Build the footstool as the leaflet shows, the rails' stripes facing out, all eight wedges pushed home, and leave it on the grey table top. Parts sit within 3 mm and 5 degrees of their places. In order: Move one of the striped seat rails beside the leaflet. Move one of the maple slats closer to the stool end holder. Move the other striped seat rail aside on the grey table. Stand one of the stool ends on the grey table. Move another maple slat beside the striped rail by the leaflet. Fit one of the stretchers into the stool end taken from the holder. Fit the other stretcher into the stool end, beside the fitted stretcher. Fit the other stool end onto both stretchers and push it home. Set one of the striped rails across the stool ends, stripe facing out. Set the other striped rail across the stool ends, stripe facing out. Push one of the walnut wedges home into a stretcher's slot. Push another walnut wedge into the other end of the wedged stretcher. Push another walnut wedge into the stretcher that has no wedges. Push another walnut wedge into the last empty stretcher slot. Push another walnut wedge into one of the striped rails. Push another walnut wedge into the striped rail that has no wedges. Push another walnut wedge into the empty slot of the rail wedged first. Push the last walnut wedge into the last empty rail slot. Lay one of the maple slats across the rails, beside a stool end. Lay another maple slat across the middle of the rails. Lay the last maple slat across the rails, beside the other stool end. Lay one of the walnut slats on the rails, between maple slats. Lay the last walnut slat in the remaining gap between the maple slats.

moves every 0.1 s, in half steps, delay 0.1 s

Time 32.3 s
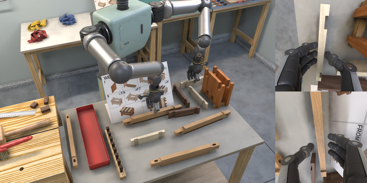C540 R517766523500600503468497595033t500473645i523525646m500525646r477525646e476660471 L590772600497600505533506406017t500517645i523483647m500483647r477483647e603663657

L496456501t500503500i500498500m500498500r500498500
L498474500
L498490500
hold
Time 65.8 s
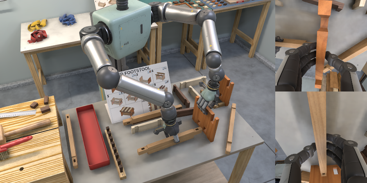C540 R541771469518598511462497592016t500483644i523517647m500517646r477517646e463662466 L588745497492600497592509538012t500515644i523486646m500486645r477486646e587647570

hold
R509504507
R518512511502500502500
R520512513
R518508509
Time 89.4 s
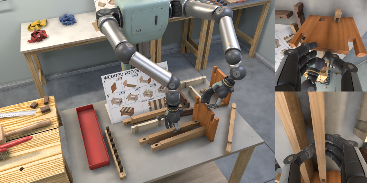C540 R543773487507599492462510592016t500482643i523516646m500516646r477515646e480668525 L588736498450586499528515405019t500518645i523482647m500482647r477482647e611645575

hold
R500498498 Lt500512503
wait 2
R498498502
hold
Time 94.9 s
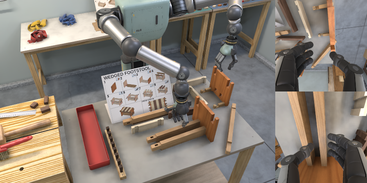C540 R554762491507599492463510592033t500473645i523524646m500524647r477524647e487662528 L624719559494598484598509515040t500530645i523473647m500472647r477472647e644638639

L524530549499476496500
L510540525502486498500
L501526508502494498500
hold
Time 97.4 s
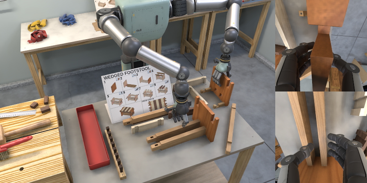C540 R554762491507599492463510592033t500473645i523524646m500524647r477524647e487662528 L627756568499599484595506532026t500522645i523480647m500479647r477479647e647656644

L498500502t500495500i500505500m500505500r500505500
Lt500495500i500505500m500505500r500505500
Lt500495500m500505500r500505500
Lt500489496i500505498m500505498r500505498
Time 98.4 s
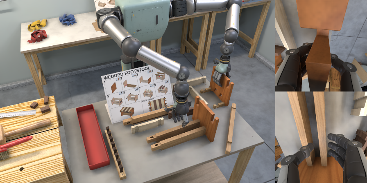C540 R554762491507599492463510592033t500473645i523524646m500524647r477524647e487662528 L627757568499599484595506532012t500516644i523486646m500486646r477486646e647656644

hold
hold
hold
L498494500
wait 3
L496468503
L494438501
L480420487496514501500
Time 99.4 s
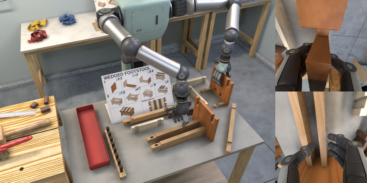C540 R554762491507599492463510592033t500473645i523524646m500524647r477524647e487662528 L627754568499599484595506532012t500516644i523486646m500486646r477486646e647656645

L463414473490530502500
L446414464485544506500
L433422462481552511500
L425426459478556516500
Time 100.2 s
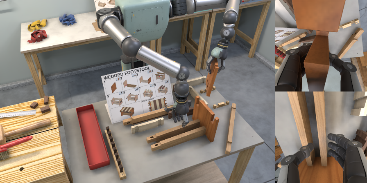C540 R554762491507599492463510592033t500473645i523524646m500524647r477524647e487662528 L603722554470590470593521471012t500516644i523486646m500486646r477486646e646650646

L434450464486524514500
L447462470490516512500
L460468476493510507500
L476480488
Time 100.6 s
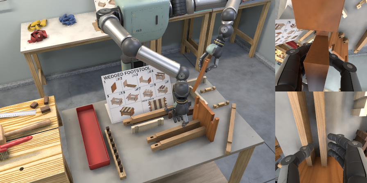C540 R554762490507599492463510592033t500473645i523524646m500524647r477524647e487662528 L588711545453582468582527449012t500516644i523486646m500486646r477486646e646646639

L489492498498502502500t500479490
hold
hold
hold
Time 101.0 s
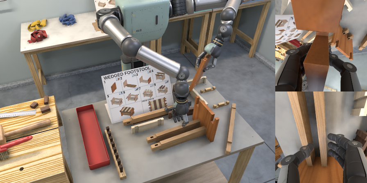C540 R554762491507599492463510592033t500473645i523524646m500524647r477524647e487662528 L586710544452582468581527448012t500516644i523486646m500486646r477486646e645646639

hold
hold
L496498501
hold
hold
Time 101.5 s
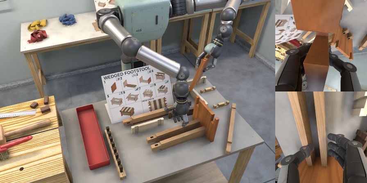C540 R554762491507599492463510592033t500473645i523524646m500524647r477524647e487662528 L586710544452581468581527448012t500516644i523486646m500486646r477486646e646646638

L498496502
hold
B502497500
B507489500
B514478500
B521466500
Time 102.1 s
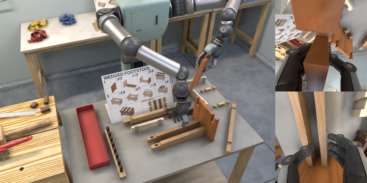C540 R553762490507599491463510592033t500473645i523524646m500524647r477524647e486662526 L585710543452581468581527448012t500516644i523486646m500486646r477486646e644646637

B527457500
B531451500
B532448500
B531449500
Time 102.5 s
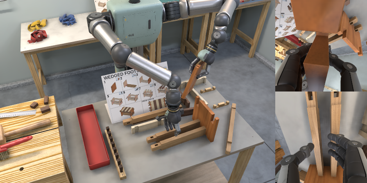C540 R539763472507599492463510593033t500473645i523524646m500524647r477524647e472663510 L571710525452582468581527448012t500516644i523486646m500486646r477486646e631646620

B528454500
B525461500
B520469500
B513480500
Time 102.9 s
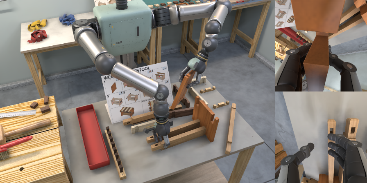C540 R523762453507599492463510592033t500473645i523524646m500524647r477524647e455662489 L555710506452582468581527448012t500516644i523486646m500486646r477486646e614646600

B505492500
hold
hold
hold
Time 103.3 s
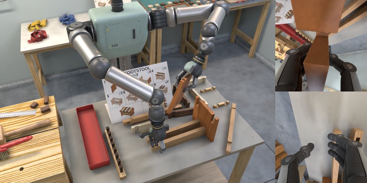C540 R520763449507599492463510592033t500473645i523524646m500524647r477524647e453662486 L552710502452582468581527448012t500516644i523486646m500486646r477486646e612646598

hold
hold
hold
hold
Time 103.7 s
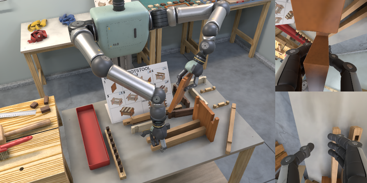C540 R521763449507599492463510592033t500473645i523524646m500524647r477524647e454662487 L553710502452582468581527448012t500516644i523486646m500486646r477486646e612646597

hold
L499496506
R492496503 L494498501
R469484499 L475508486504496497500
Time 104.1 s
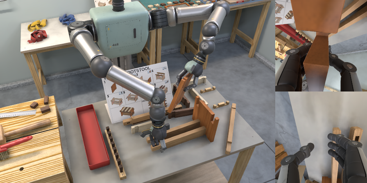C540 R521762450507599492463510592033t500473645i523524646m500524647r477524647e454662487 L553710503452581468581527448012t500516644i523486646m500486646r477486646e612646598

R445470497 L457518468508490497500
R422458494 L436528455511482494500
R408450496 L425536449515476492500
R400442496 L418540444519470491500e455478369
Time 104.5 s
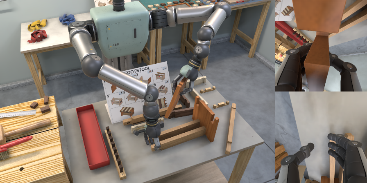C540 R511757449507599491463510592033t500473645i523524646m500524647r477525647e442657482 L546714497456584469585528456012t500516644i523486646m500486646r477486646e610644586

R396440498 L416542440521464491500e437480358
R398440498 L416542440520460489500e421486359
R400442497 L414546441520458487500e403494357
R409448498 L416546442518458485500e388500368
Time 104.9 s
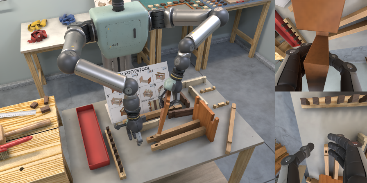C540 R487743448507599491463511592033t500473645i523524646m500524647r477525647e413646479 L526726482473593475596524488012t500516644i523486646m500486646r477486646e592640549

R419454499 L418546442514458484500e378510382
R433460498 L420550444512460486500e370520395
R449468500 L425550445510462486500
R474482502 L438550453508470489500
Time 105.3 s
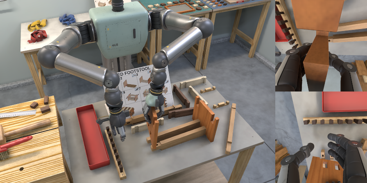C540 R471734447508599491463511592033t500473645i523524646m500524647r477525647e401642481 L510736470489597480598514516012t500516644i523486646m500486646r477486646e571642531

L452552463505476491500
R503498504 L478550479501484494500
L501542496499492496500
L511522502500496498500
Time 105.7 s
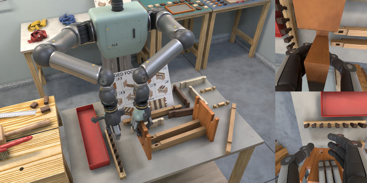C540 R468732447507599492463511592033t500473645i523524646m500524647r477525647e398641481 L499748462500599483594506534012t500516644i523486646m500486646r477486646e550650520

hold
L503496504
hold
R500498502
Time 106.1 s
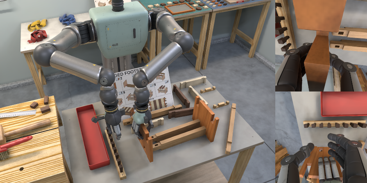C540 R468732447507599491463511592033t500473645i523524646m500524647r477525647e398641481 L500752462501599483593505536012t500516644i523486646m500486646r477486646e550652520

hold
L505496503
R503496506
L505494503
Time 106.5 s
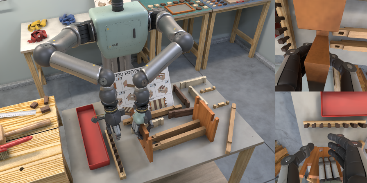C540 R468732447507599492463510592033t500473645i523524646m500524647r477525647e398641481 L500752462501599483593505536012t500516644i523486646m500486646r477486646e550652520

L503494504
hold
hold
L509516509498500502500
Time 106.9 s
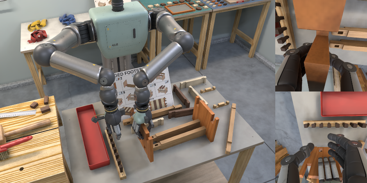C540 R468732447507599492463511592033t500473645i523524646m500524647r477525647e398641481 L501752462501599483593505536012t500516644i523486646m500486646r477486646e550652520

L521532515497500507500
L523530517
L520516511
L513506508
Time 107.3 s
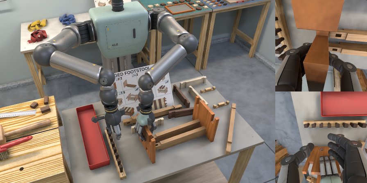C540 R468732447507599492463510592033t500473645i523524646m500524647r477525647e398641481 L504758464498598482593508536012t500516644i523486646m500486646r477486646e555655521

L511500508
L512500510
L513500508
Le500500500
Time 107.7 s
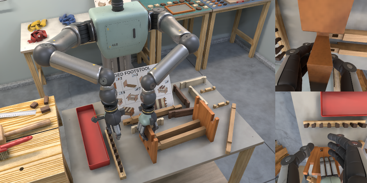C540 R468732447507599491463511592033t500473645i523524646m500524647r477525647e398641481 L507758465498598482593508536012t500516644i523486646m500486646r477486646e558656522

L505502505
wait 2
L501500504t500489496i500507498m500506498r500505498
L501498504500500500500t500499500i500501500m500501500r500501500
Lt500501500i500499500m500499500r500499500
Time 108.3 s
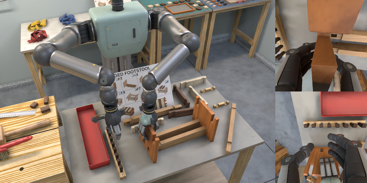C540 R468732447507599492463511592033t500473645i523524646m500524647r477525647e398641481 L507758465498598482593509536013t500516645i523486646m500486646r477486646e559656523

L500498502
L500498502t500500499i500499500m500499500r500499500
L500492502t500500499i500499500m500499500r500499500
L501468504t500504500i500495500m500495500r500494500
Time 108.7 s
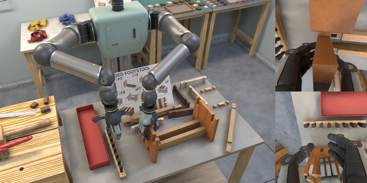C540 R468732447507599492463511592033t500473645i523524646m500524647r477525647e398641481 L507758465498598482593508536017t500519645i523484647m500484646r477484646e559655523

L501440504t500507500i500493500m500493500r500493500
L503418504e507450509
L503410504t500504500e504446510
L500418502e499452508
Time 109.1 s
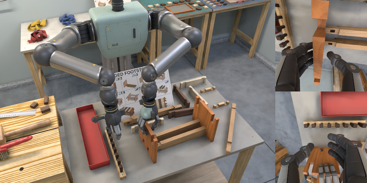C540 R468732447507599492463510592033t500473645i523524646m500524647r477525647e398641481 L508744465498598482593509536029t500524645i523478647m500478646r477478646e560649524

L500436502r500499500
L502464502
hold
hold
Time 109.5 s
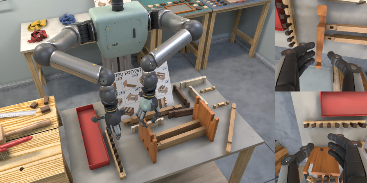C540 R468732447507599491463511592033t500473645i523524646m500524647r477525647e398641481 L508733465498598482593509536030t500525645i523477647m500477646r477477646e561640526

hold
hold
hold
L499498504
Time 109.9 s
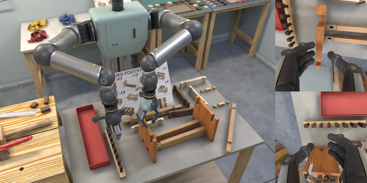C540 R468732447507599492463511592033t500473645i523524646m500524647r477525647e398641481 L508733465498598482593509536030t500525645i523477647m500477646r477477646e561640526

hold
hold
L501500504
hold
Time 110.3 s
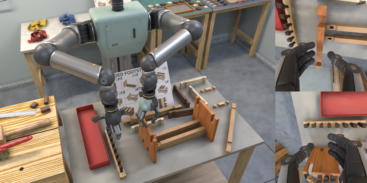C540 R468732447507599492463511592033t500473645i523524646m500524647r477525647e398641481 L507733465498598482593509536030t500525645i523477647m500477646r477477646e561640526

L501498504
hold
hold
R509512507502500500500t500498500i500503500m500503500r500503500 L530494513498490502500t500498500i500502500m500502500r500502500
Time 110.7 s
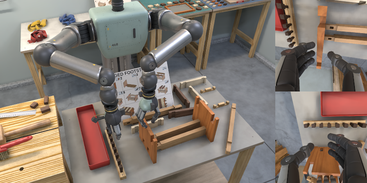C540 R468732447507599492463511592033t500473645i523524646m500524647r477525647e398641481 L507733465498598482593509536030t500525645i523477647m500477646r477477646e561640526

R518524511506498497500t500494500i500506500m500506500r500506500 L563490525499478506500t500495500i500505500m500505500r500505500
R527532514507496495500t500491500i500509500m500509500r500509500 L591488536500464510500
R528534514507496495500t500489500i500511500m500511500r500511500 L606486544500450512500t500496499i500502500m500501500r500501500e591504561
R527540516509496494500t500488500i500512500m500512500r500512500 L612484545500440514500t500489496i500506498m500505498r500505498e590502571
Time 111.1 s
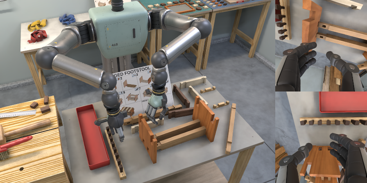C540 R473739449510599497462507592049t500466645i523533647m500533647r477533647e401645480 L525731472496598481580514558022t500521645i523481647m500481646r477481646e578641535

R527544518511494492500t500487500i500512500m500512500r500512500 L614484545501434516500t500499500i500501500m500501500r500501500e589510579
R529546516513494490500t500487500i500512500m500512500r500512500 L608486544501432518500t500495498i500503499m500503499r500503499e580514581
R531550515515494490500t500487500i500512500m500512500r500512500 L606488544501432518500t500504502i500498501m500499501r500499501
R533552517515492490500t500487500i500512500m500512500r500512500 L608488544501430518500
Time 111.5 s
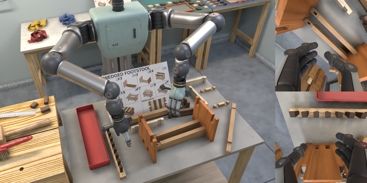C540 R479748452516599505458502591074t500454645i523545647m500545647r477546647e404651479 L546728479494598479544522587015t500516643i523484646m500483646r477483646e592642549

R533550517514492488500t500488500i500511500m500511500r500511500 L608490544503432518500t500503502
R531552517514494488500 L612490545503432518500
R529552518514494488500 L612492545503434518500e537510583
R529550516512494488500 L602496543502446516500
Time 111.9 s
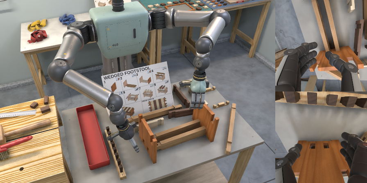C540 R486760455523596517453495588098t500442645i523557647m500557647r477557647e409660478 L570727488492597477493522597020t500520645i523482647m500482646r477482646e605647569

R527550514511494490500 L591504538502456512500
R522544513509494493500 L565520528501470508500
R520540511509496493500 L539530516501482504500
R516538510507498493500 L517520507
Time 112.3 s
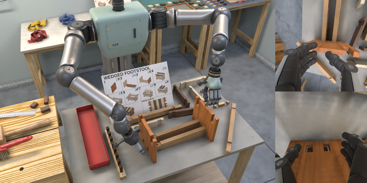C540 R493771459529592527448491585099t500441645i523558647m500558647r477558647e417670478 L589731496491597476462519590020t500520645i523482647m500482646r477482646e611651584

R513534508503498495500 L502506502500498500500
R509528507502498498500
R507526507502500498500 L496496503
R503514504
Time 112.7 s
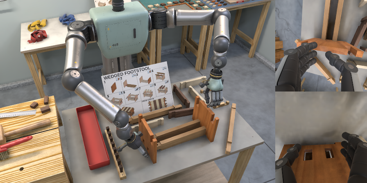C540 R496778460531590530447490584100t500440645i523558647m500558647r477558647e421675479 L590732496491597476461519590020t500520645i523482647m500482646r477482646e611652584

hold
R498498502
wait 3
R496498503 L494498501
R494498501 L494498499
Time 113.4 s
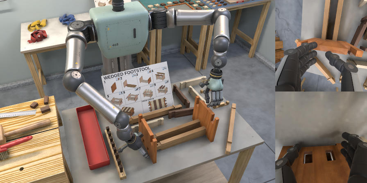C540 R496779460531590530447490585100t500440645i523558647m500558647r477558647e421676479 L590731496491597476461519590020t500520645i523482647m500482646r477482646e611652584

R494498501
hold
hold
L492510503500498500500
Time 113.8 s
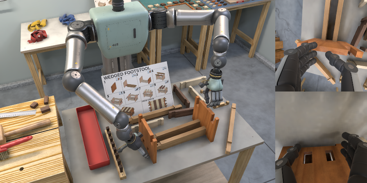C540 R496779460531590530448490585100t500440645i523558647m500558647r477558647e421676479 L589731495491597476461519590020t500520645i523482647m500482646r477482646e611652584

L489522506502498500500
L491524506
L494520503
L498518500
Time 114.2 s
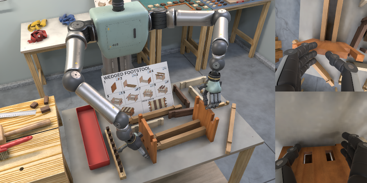C540 R496779460531590530448490585100t500440645i523558647m500558647r477558647e421676479 L588736496491597477460518590019t500519645i523482647m500482646r477482646e611653583

L498522500
L500522500t500502501
Lt500504502
hold
